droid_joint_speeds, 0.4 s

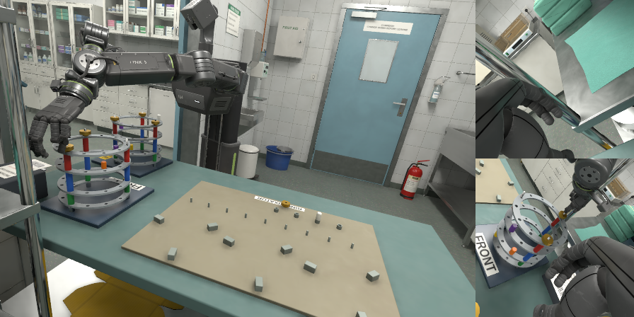R joints 95 19 -79 85 83 -68 17, 559 55 259, 0 0 -100, 62 78 0, 30, tips 13 18 105, 20 61 105, 5 61 105, -8 34 55, -18 33 50. L joints 100 24 -116 42 73 -56 63, 758 320 185, 11 7 -99, -83 -55 -13, 36, tips 10 -17 104, 20 -65 105, 5 -66 105, -8 -34 56, -18 -32 50. Torso joints 738. Base. Camera 926 946 400, -74 -58 -33, -64 75 13

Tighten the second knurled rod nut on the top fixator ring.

[0.01, -0.01, 0.00, 0.00, 0.00, 0.00, 0.01, 0.63, 0.000, 0.000, 0.000, 0.000, 0.000, 0.000, 0.000, 0.000, 0.000, 0.000, 0.000, 0.000, 0.000, 0.000, 0.000, 0.17, 0.19, -0.13, 0.60, -0.13, -0.10, 0.40, 0.52, 0.001, 0.007, 0.000, 0.000, 0.000, 0.000, 0.000, 0.000, 0.000, 0.000, 0.000, 0.000, 0.000, 0.000, 0.000, -0.001, 0.000, 0.000, -0.002]
